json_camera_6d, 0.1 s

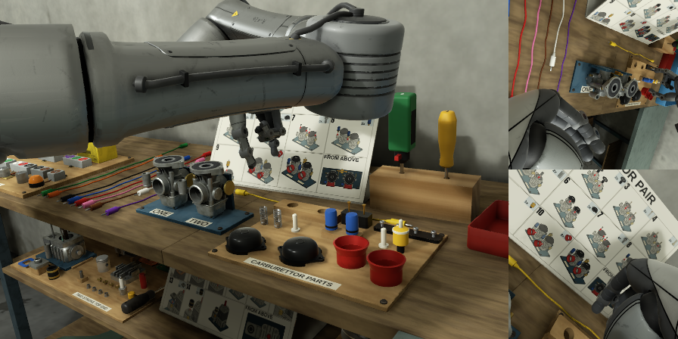R 15 -28 917, 23 95 20, 61 -30 73, 40, tips 12 12 134, 16 89 135, 6 47 80, -11 44 71. L -404 -182 1087, 26 9 -96, -54 -81 -22, 22, tips 15 -31 134, 25 -69 136, 6 -70 135, -11 -70 131. Base. Camera 1204, -8 -95 -30
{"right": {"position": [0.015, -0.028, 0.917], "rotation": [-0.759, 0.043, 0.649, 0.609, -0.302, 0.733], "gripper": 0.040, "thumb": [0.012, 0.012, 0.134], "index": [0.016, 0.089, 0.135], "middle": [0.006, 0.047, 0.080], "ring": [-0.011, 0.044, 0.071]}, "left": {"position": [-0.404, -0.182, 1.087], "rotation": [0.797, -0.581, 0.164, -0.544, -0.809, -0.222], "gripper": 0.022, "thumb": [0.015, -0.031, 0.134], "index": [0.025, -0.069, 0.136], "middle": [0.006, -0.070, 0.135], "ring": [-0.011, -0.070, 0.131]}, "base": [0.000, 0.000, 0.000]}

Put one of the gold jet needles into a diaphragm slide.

{"right": {"position": [0.062, -0.014, 0.907], "rotation": [-0.741, 0.119, 0.661, 0.609, -0.297, 0.736], "gripper": 0.026, "thumb": [0.014, 0.023, 0.134], "index": [0.016, 0.078, 0.135], "middle": [0.006, 0.047, 0.080], "ring": [-0.011, 0.044, 0.070]}, "left": {"position": [-0.403, -0.183, 1.087], "rotation": [0.797, -0.581, 0.164, -0.544, -0.809, -0.222], "gripper": 0.022, "thumb": [0.015, -0.032, 0.135], "index": [0.025, -0.069, 0.136], "middle": [0.006, -0.070, 0.135], "ring": [-0.011, -0.070, 0.131]}, "base": [0.000, 0.000, 0.000]}
